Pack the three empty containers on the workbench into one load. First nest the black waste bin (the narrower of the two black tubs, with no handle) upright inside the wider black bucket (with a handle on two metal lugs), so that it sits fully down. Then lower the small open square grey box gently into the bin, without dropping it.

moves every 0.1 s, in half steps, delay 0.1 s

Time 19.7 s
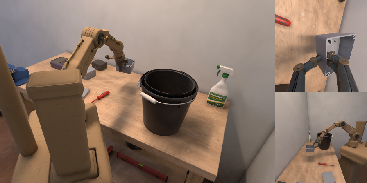C533 R484627506512582555518443580000t500496618i510508620m490507621e459559431

R521402461497510499500
R527406454496514500500
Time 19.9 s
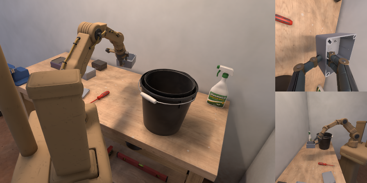C533 R486616502514583555521444580000t500496618i510508620m490507621e458553426

R534414445496518502500
R541424438496522502500
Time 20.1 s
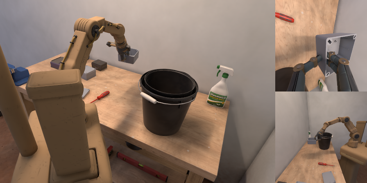C533 R489605496516583553525445579000t500496618i510508620m490507621e457548421

R549436430496524502500t500520488i500481490m500479488
R556448425494528502500
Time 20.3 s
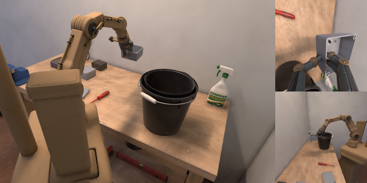C533 R494598489520584551532446578000t500496618i510508620m490507621e456545415

R561462421494530500500
R564472420494532500500
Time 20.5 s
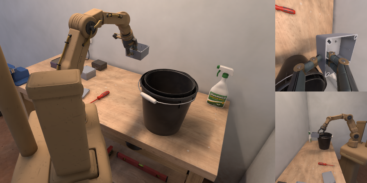C533 R500592480524585547541447574000t500495618i510507621m490507621e456543411

R566482419494534502500
R567488416494534502500
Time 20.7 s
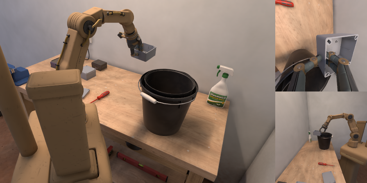C533 R507590471529586542550449570000t500495619i510507621m490506621e456541407

R567490416494534502500
R568490418494534502500
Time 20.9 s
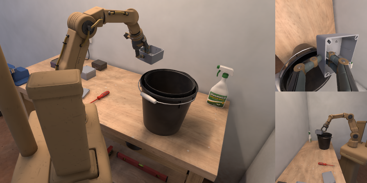C533 R514589462532587537559451564000t500495619i510507621m490506621e457540404

R568490418494534502500
R566490419494534502500
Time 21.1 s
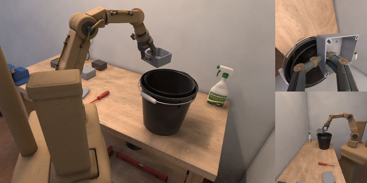C533 R522588452535588532567452557000t500495619i510507621m490506621e459540403

R558490426495530504500
R550492438494526502500
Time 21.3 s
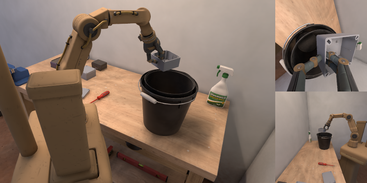C533 R528587444537589526574454549000t500495619i510507621m490506621e461541401

R538496456496520502500
R525496472498512501500
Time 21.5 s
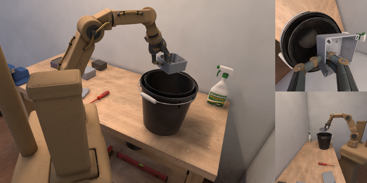C533 R534586437538590522579456543000t500495619i510507621m490506621e464542401

R512496487497506499500
R503500497
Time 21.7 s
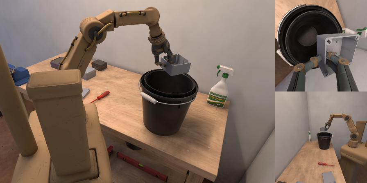C533 R536586434538590521580457541000t500495619i510507621m490506621e466543401

hold
hold
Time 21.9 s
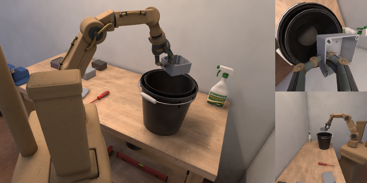C533 R536586434539590520580456541000t500495619i510507621m490506621e466543401

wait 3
R500498504
hold
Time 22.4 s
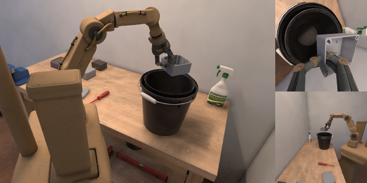C533 R536586434539590520580456541000t500495619i510507621m490506621e466543401

hold
hold
R498522501499500503500
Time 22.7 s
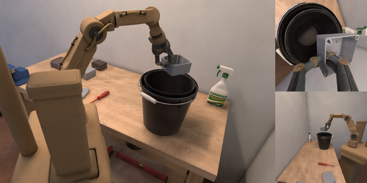C533 R536585434539590520580456541000t500495619i510507621m490506621e466543401

R498548501498502505500
R500570500495502509500
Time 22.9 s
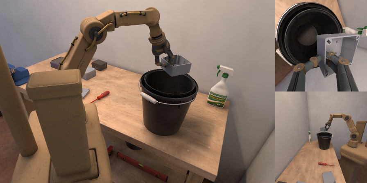C533 R536587434538590519581457541000t500495619i510507621m490506621e466543401

R502586499495500513500
R502596499493500514500
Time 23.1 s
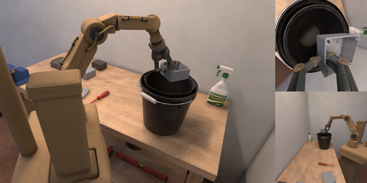C533 R536595434535592518582461541000t500495619i510507621m490506621e468544401

R501600502493500516500
R499600503492500516500
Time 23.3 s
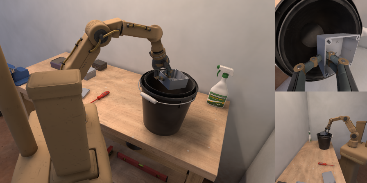C533 R536606433530594515584466542000t500495619i510507621m490506621e471546403

R501598502492500516500
R502598504493500514500
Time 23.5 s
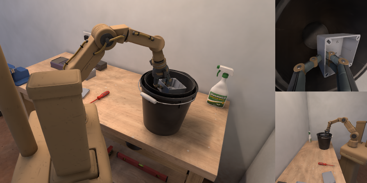C533 R536617433524596512586473543000t500495619i510507621m490506621e475550405

R502598504493500514500
R499598503493500514500
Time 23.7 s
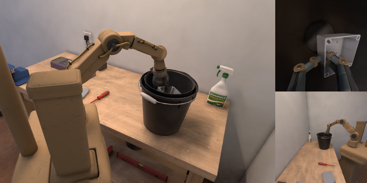C533 R536628433518598509588480543000t500495619i510507621m490506621e480555407

R499596503493500514500
R501590502494500511500
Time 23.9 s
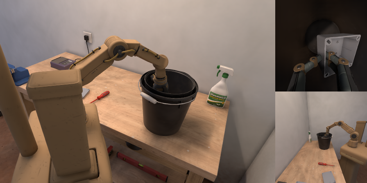C533 R536639433512599507589486544000t500495619i510507621m490506621e485561409

R501580502495500509500
R499562503496500506500
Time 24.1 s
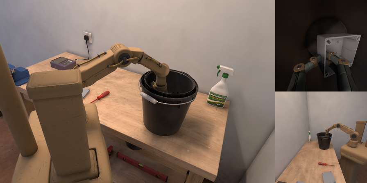C533 R536650433507600504589492544000t500495619i510507621m490506621e489569411

R499546503498500505500
R501536502
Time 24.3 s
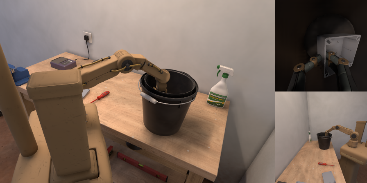C533 R536657433504600502590495544000t500495619i510507621m490506621e491575412

R501528502t500522486i500480489m500479488
R499524503
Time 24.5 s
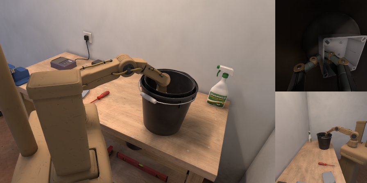C533 R536661433503600502590497544000t500495619i510506621m490506621e492579413

R499522503t500523484i500481489
hold
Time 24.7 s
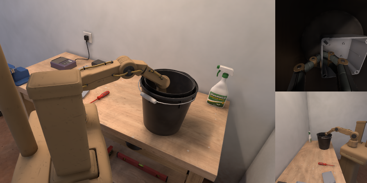C533 R536664434503600502590497544000t500494620i510506620m490505620e492581413

hold
R498504501t500519488i500487493m500485492
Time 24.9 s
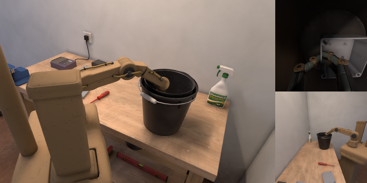C533 R536665434503600502590496544000t500494620i510506620m490505620e493582413

Rt500507497i500495498m500495498
Rt500499500i500501500m500501500
Rt500499500i500501500m500501500
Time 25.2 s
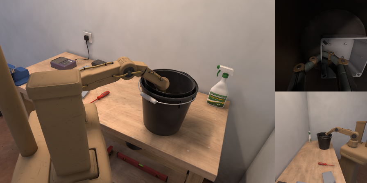C533 R536665433503600502590496544000t500494620i510506620m490506621e493581413

Rt500498500i500501500m500501500
R501502502i500501500m500501500
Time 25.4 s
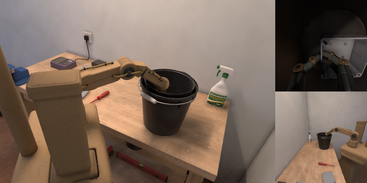C533 R536666433503600502590496544001t500492620i510508621m490507621e493582413

R501496502t500498500i500501500m500501500
R499476503t500497500i500502500m500502500
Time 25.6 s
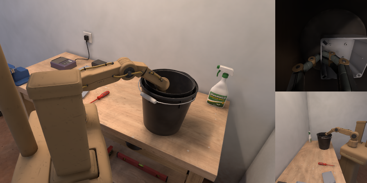C533 R536666433503600502590496544002t500491620i510508621m490507621e493582413

R498452501m500502500
R498432501501500497500t500496501i500503501m500504501
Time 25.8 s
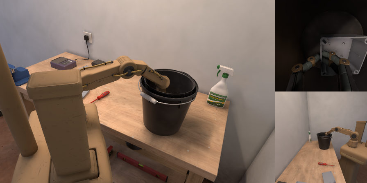C533 R536662434503600502590496544005t500489620i510509621m490508621e492580413

R496420502502500495500t500496502i500504502m500505502
R496408502504500490500t500496502i500505502m500505502
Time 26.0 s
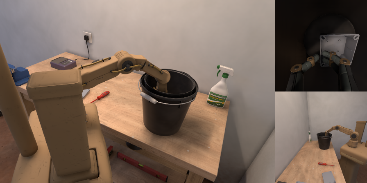C533 R536654433505600503590494544008t500488621i510510621m490510621e491575412

R496398502505500487500t500497501m500504501
R496396500505500487500i500503501
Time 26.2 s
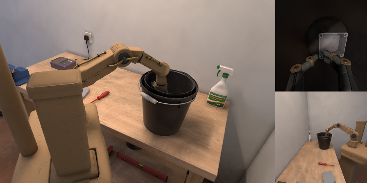C533 R536643433510599505589489544014t500485622i510513622m490513623e488567411

R494396500507500486500
R493396499507500486500t500499500m500501500
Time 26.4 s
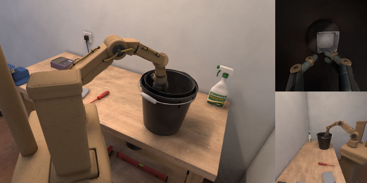C533 R536632433515599508588483544016t500484622i510515623m490515623e483559408

R490396497507500486500
R487396499507502486500
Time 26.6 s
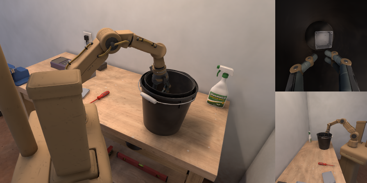C533 R535620433521597511587477543017t500484622i510515623m490515623e478552406

R479398502505506487500
R458412509505514487500
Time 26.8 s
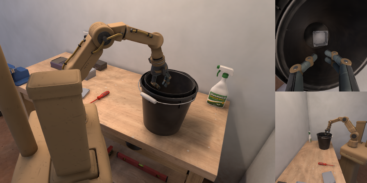C533 R533609433526596513586471541017t500483622i510515623m490515623e472547403

R436428518504522488500
R419454525503530492500
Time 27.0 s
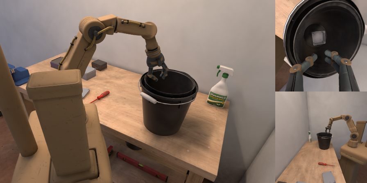C533 R528599434532594513587465535017t500483622i510515623m490515623e465543401

R410482528503534497500
R406500530501536497500
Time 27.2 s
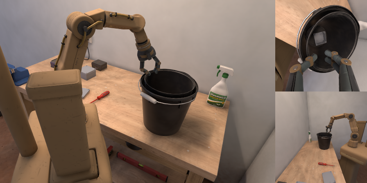C533 R519595436536593510589462524017t500483622i510515623m490515623e457539399

R409514531500536500500
R418540527500532500500
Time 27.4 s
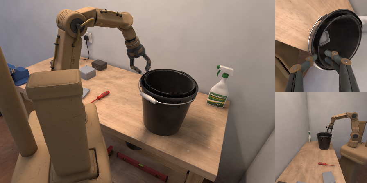C533 R509596439539592505591461512017t500483622i510515623m490515623e451538398

R432566524500528500500
R457588517501518502500
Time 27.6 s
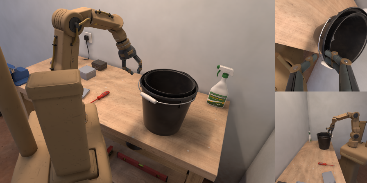C533 R500601441540591500591460501017t500483622i510515623m490515623e448537398

R482602509
R493608505
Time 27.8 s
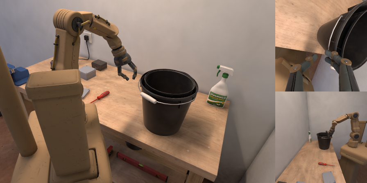C533 R497611442540591498591460496017t500483622i510515623m490515623e449538400

R499606503501500502500
R510604503
